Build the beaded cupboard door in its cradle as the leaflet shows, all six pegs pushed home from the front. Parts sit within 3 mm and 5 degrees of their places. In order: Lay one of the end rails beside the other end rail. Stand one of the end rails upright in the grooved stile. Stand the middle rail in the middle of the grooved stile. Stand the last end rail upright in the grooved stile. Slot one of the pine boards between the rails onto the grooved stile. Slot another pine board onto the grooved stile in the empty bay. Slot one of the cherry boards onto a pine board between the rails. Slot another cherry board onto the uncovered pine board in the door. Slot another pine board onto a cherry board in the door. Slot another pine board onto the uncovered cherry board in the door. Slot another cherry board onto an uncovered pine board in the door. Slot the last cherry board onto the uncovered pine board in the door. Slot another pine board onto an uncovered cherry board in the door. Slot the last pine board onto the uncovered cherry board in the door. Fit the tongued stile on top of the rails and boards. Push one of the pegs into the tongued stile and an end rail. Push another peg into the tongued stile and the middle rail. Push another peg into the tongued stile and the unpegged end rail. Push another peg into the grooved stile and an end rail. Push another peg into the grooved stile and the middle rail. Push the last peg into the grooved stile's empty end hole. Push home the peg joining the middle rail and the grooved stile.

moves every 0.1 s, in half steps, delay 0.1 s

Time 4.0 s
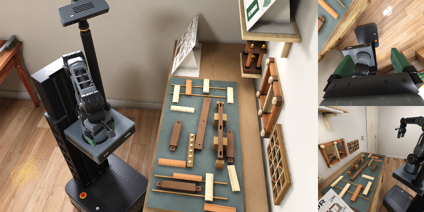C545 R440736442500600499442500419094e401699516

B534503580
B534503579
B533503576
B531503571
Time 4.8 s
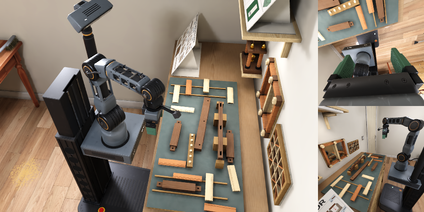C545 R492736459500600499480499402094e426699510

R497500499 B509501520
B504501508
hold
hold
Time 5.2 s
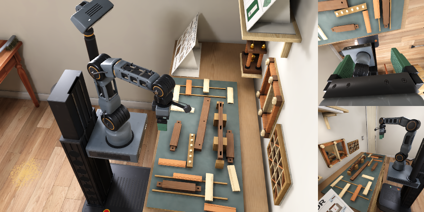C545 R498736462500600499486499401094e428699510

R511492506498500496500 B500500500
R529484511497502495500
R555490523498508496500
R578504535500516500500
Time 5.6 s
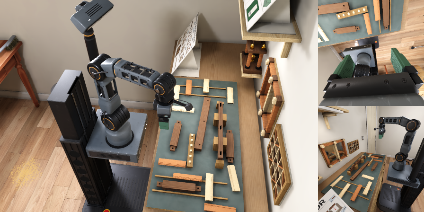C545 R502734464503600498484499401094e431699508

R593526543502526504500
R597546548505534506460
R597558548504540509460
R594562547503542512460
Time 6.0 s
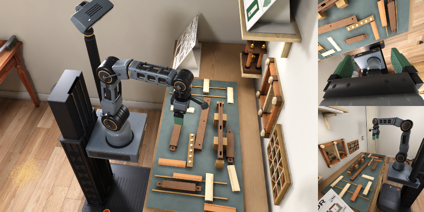C545 R522740474499600500463499407094e446700502

R592566546501544511500
R591570544500546509500
R591572544496548506466
R590574542495550504500
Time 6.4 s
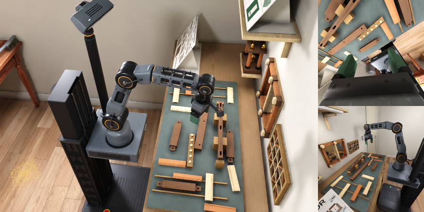C545 R543755484491600502434495425073e466706500

R590576542495552504500
R589578541495552503500
R586580540494552501500
R584582539493554499500
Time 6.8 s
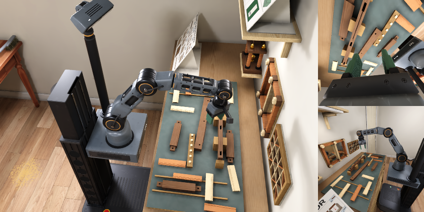C545 R562772493488599502411490456052e486719502

R581586538492556497500
R578592535494554496500
R567596531494548496500
R553598524497540497500
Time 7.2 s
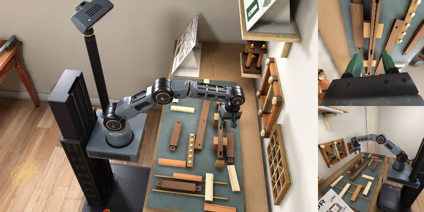C545 R579791501490600501401490495052e501738505

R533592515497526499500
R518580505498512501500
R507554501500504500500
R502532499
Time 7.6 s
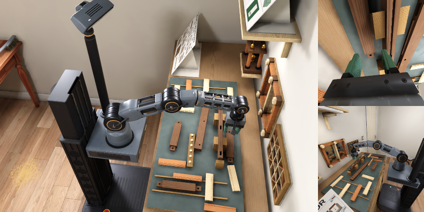C545 R586810504490599501401490512052e507749506

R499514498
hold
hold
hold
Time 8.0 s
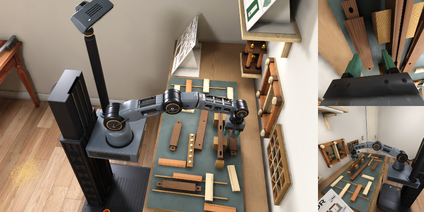C545 R586812504490600501401490512052e507750505

R500488500
R500474500500498500500
R500462500499484498500
R500458500499464498500
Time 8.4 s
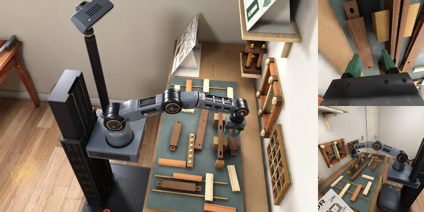C545 R586809504491600501401491509052e506748506

R502466499499440498500
R505480496497418499500
R506492495496408502500
R507498497497404503500
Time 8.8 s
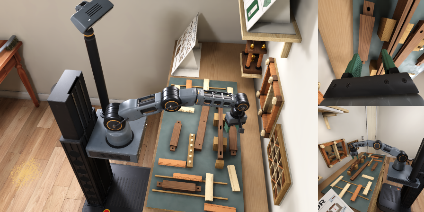C545 R587802504493600495409491460052e506747507

R509504496496402506500
R508508494495402509500
R506510495494402511500
R505510496495404513500
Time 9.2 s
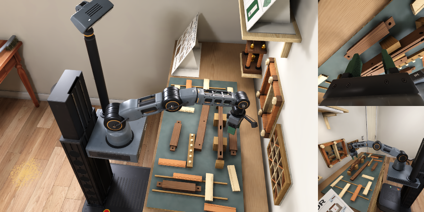C545 R588803503494599486461485409052e507749508

R505510496494404516500
R506510495495404518500
R505510497496404520500
R503512497494406520500
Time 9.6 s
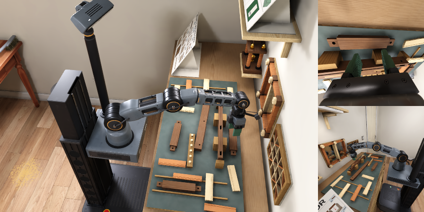C545 R590805502495597478534481408052e508751510

R503512497493406523500
R503510497494408525500
R501514497495414527500
R500518500494424525500
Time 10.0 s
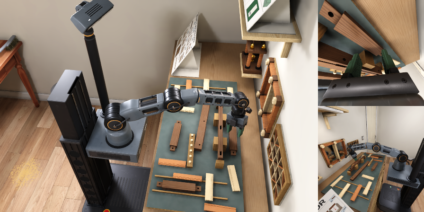C545 R590808501496595470588489454052e508753511

R502518499497448517500
R500514500498472510500
R499508498
R500502500500498500500
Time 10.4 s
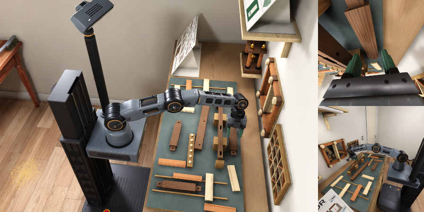C545 R590812501496594466599499487052e508754512

R500500500500500500500
hold
hold
R500506500
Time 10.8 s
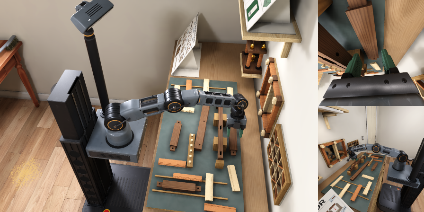C545 R590812501496594466599500487052e508754512

R500516500
R500530500
R500538500500498500500
R500538500
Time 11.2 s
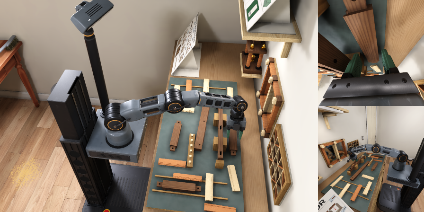C545 R590818501496594466599499488052e509756512

R500532500
R500520500
R500510500500500500479
R499504498
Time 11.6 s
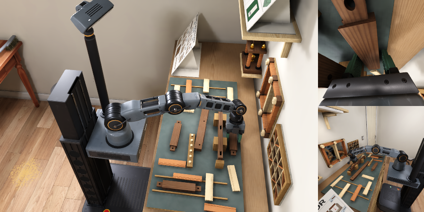C545 R590823501496594466599500488052e509758512

hold
R500500500
hold
hold
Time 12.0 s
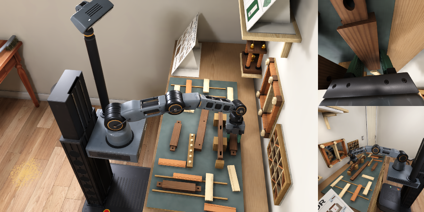C545 R590823501496594466599500488040e509758512

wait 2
R500498500
R500492500
R500480500
R499456503501500497500
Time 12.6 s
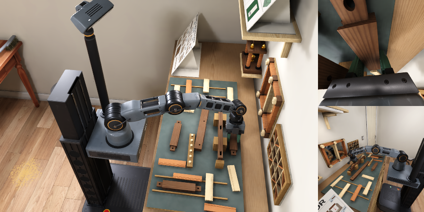C545 R590822501496594466599500488040e509757512

R497432508500500496500
R483414521501496497500
R468410537500492500500
R445422552498488505500
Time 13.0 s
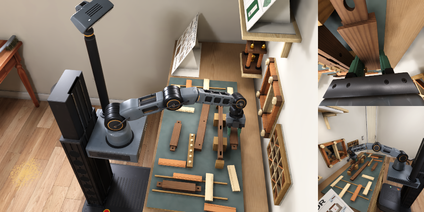C545 R588806504499594466599497490040e504743514

R424444564497486512500
R406464563498484519500
R392478558497484521500
R383488552495484522500
